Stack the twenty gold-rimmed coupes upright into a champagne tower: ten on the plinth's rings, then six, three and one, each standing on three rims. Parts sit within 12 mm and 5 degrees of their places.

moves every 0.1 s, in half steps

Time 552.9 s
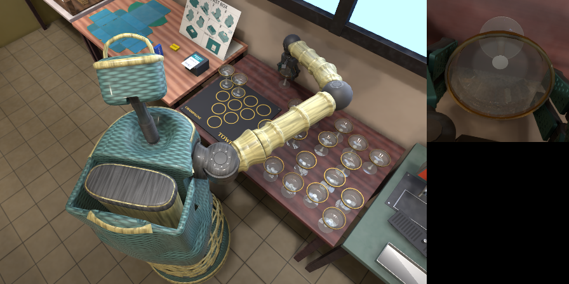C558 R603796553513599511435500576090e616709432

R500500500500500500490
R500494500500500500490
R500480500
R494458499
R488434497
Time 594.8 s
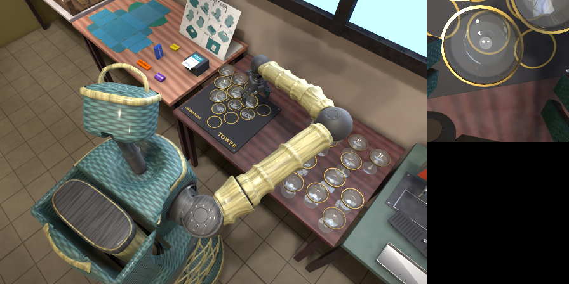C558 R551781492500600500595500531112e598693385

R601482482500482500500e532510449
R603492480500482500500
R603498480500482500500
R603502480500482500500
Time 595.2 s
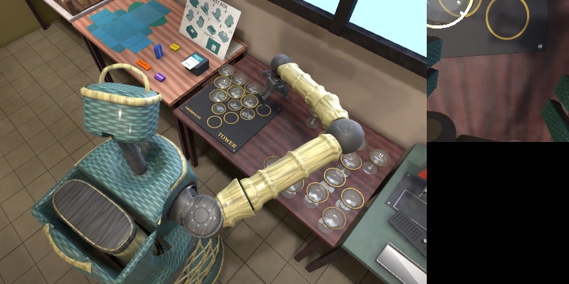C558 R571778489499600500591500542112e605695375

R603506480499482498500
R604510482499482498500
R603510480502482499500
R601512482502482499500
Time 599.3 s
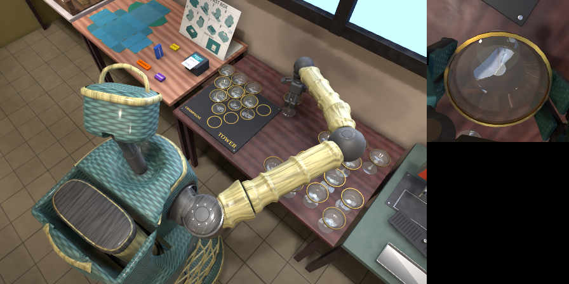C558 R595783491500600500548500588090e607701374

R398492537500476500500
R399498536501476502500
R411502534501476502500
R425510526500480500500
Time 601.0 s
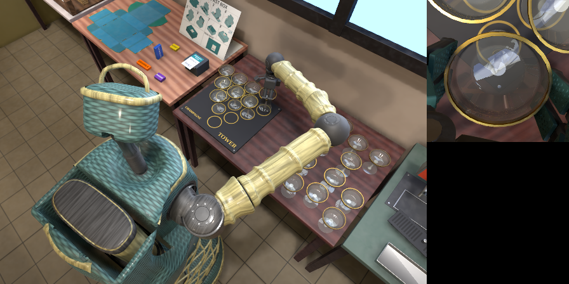C558 R567786501500600500525500597090e599703388

R500506500
R497514500
R497522500501500502500
R498524501
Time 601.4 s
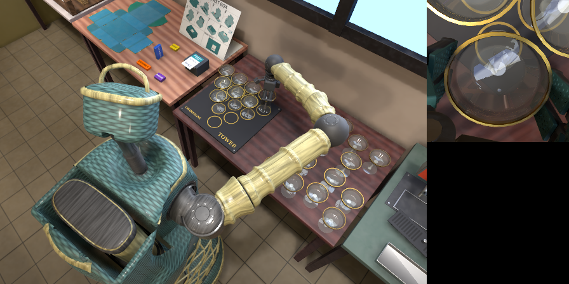C558 R567790501500600500525500597090e599704388

R500522500
R499518498
R497512500
R498506501500500500522
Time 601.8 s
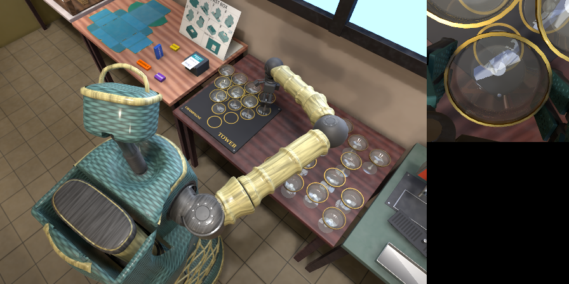C558 R567793501499600500525500597090e599706388

R500502500
hold
hold
hold
hold
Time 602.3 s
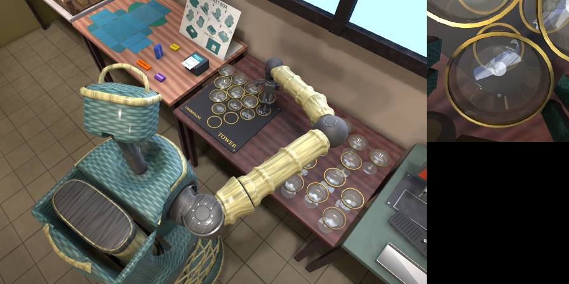C558 R567794501499600500525500597112e599706388

R498486501
R499470498
R498454491
R497446480500498500500
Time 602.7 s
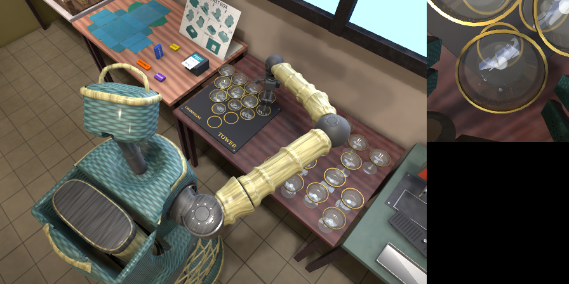C558 R566788500499600500525500597112e600703387

R496446455500496500500
R494454429500494500500
R496468408499490498500e537482420
R496482398497488500500
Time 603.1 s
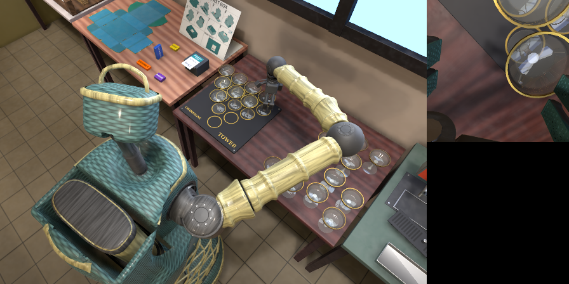C558 R566778484500600501519499598112e605697375

R494492395498488501500
R492498393498490501500
R491502392498490501500
R493506390498488501500
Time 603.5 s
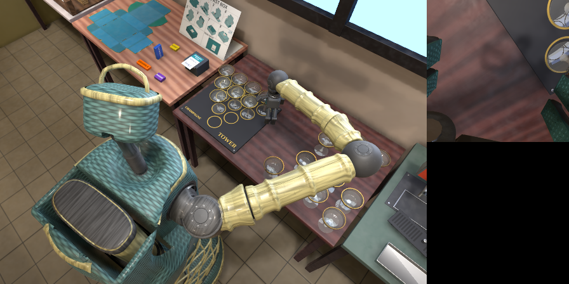C558 R564778461500600501511499599112e613696356

R492508393497488500500
R492510393497488500500e520512413
R494510395498488501500
R492510393498488501500
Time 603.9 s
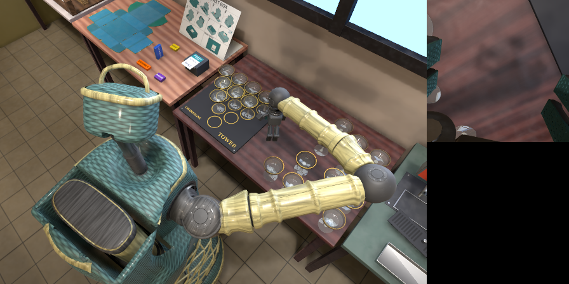C558 R563780439500600501502499600112e617698336

R492510393497488500500
R492512393497488500500
R494514395498490501500e503524400
R493512398498490501500e500528400
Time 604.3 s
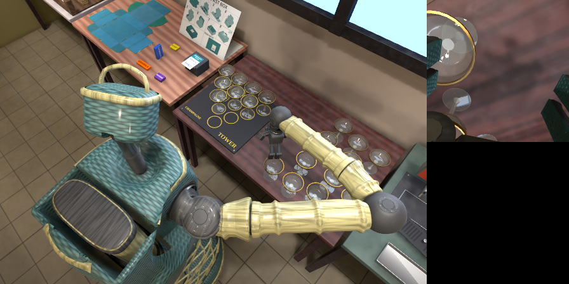C558 R562782416500600501494499600112e619701314

R494514405497490500500e496526411
R494516419497490500500
R494516442
R496514465
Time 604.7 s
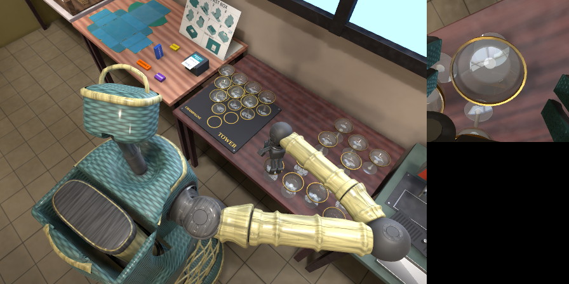C558 R561785401500600501489499599112e618706297

R498508484
R499504496
hold
hold
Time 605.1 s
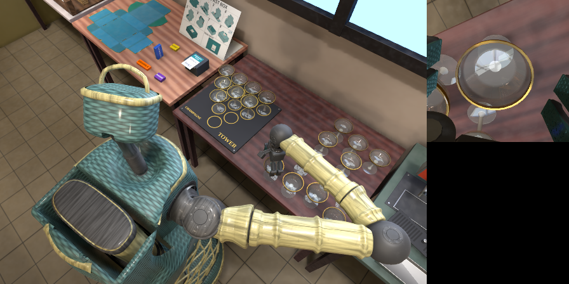C558 R561786400500600500489500599112e618707295

R498500501500498500500
hold
R497504500
R497516500
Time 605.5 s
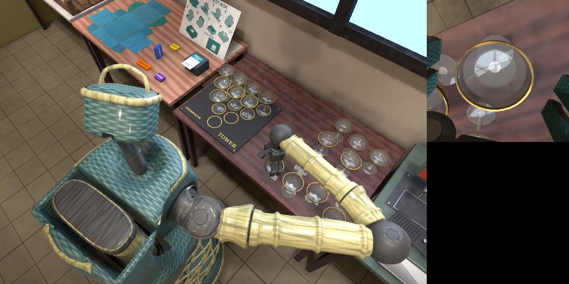C558 R561787400500600500488500599112e618707295

R497526500
R500534500
R500532500
R498524501
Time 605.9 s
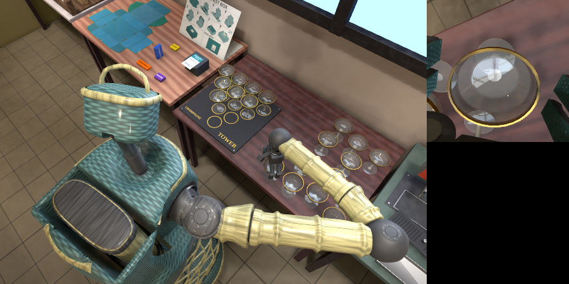C558 R561793400500600500488500599112e618709297

R498512501
hold
hold
R500500500500500500460
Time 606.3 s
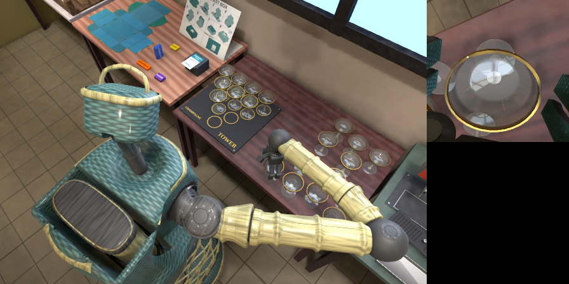C558 R561794400500600500488500599112e618709297

R500500500500500500460
R500500500500500500460
R498498501500500500460
R498498501500500500490
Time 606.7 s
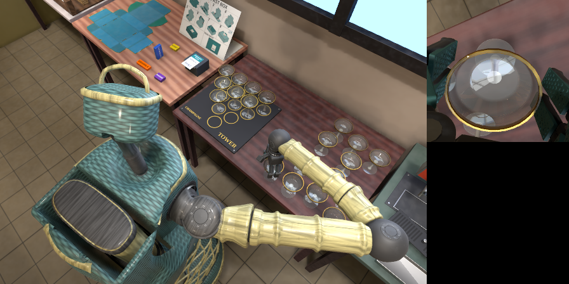C558 R561794400500600500488500599091e618709297

R500486500500500500490
R498472501500500500490
R494456509
R487448522500498500500e501484524
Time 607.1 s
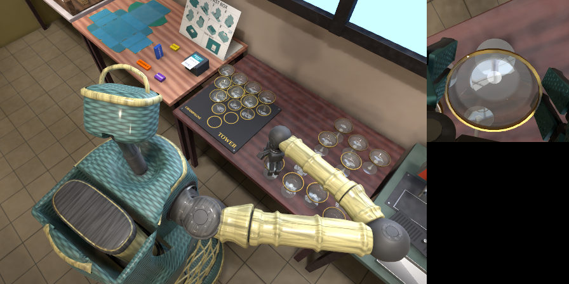C558 R561789400500600500488500599091e618707297

R475450546500488500500
R465460566500478500500
R458470581500470500500
R456478585500466500500
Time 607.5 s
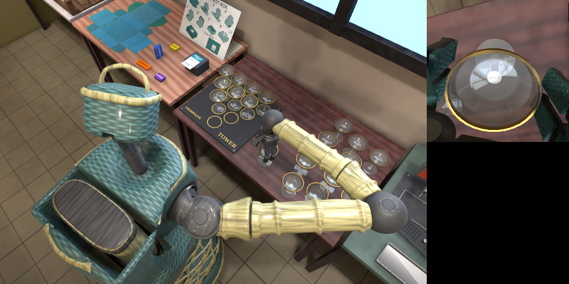C558 R553780415500600500471500596091e619700314

R456486585500464500500
R456492585502464499500e490484610
R456494585503464500500e485492606
R455494586503462500500e481490604
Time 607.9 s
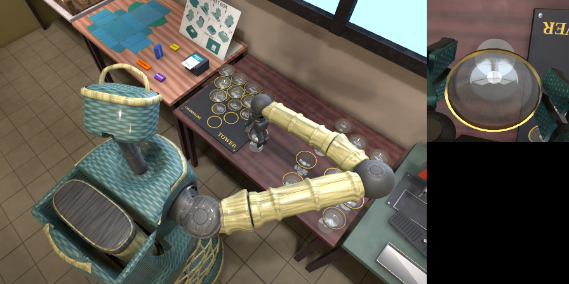C558 R543778434500600499446500584090e617696338

R455496586503462500500e477494602
R455498586503464500500
R456500585500464500500
R458500584500464500500
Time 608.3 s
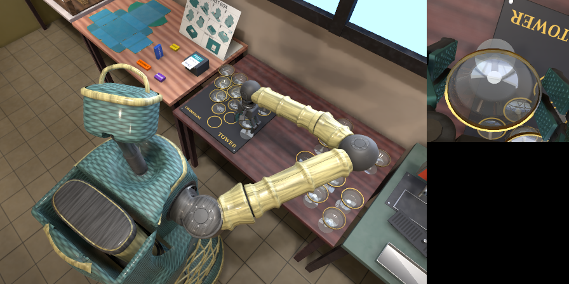C558 R534778452500600499425501566090e611695360

R456500585503464500500
R456502585503464500500e467510582
R456504585503464500500e462514583
R458508584502464499500e458516584
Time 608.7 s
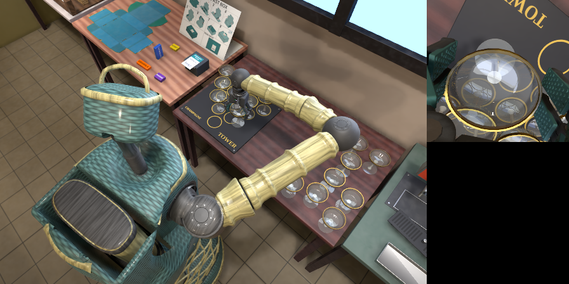C558 R524779471500600499410500543090e603696380

R460512580502466499500e459514576
R464514569503472500500
R476520548503480500500
R489520526503490500500
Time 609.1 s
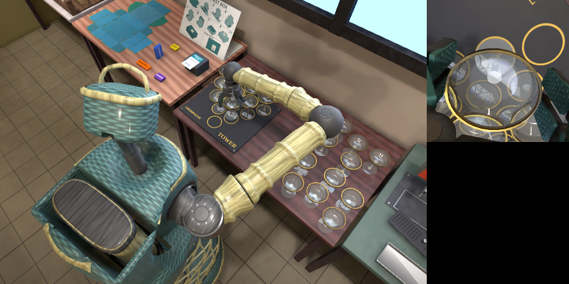C558 R517783483500600500403500526090e595699394

R497512510
R500502503500500500500
R500498500
hold
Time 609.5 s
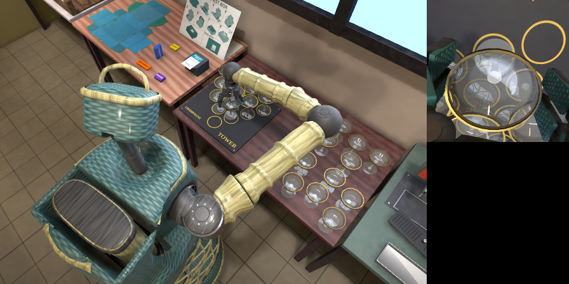C558 R517784484500600500403500525090e594700395

R502500499
R502506499
R502516499
R502524499
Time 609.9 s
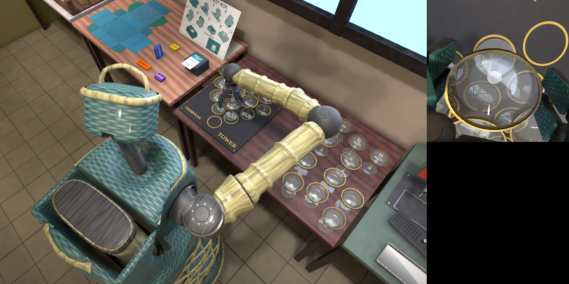C558 R517786484500600500403500525090e594701395

R500528500
R500524500
R500518500
R500510500
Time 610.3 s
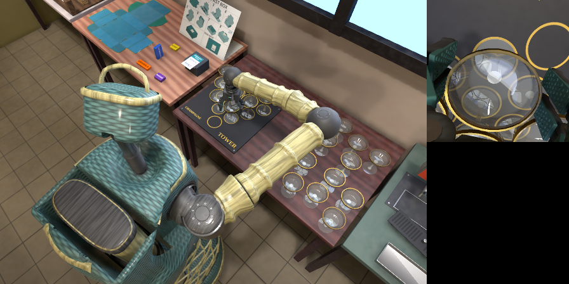C558 R518791484500600500403500525090e594704396

R499506498500500500510
R499504498500498500508
hold
R500500500
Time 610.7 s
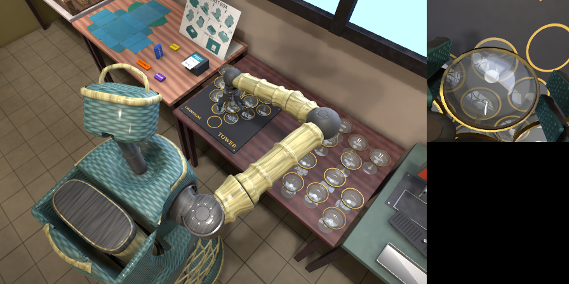C558 R517792484500600500403500524099e594704396

hold
hold
R500486500
R502472496
R508462491
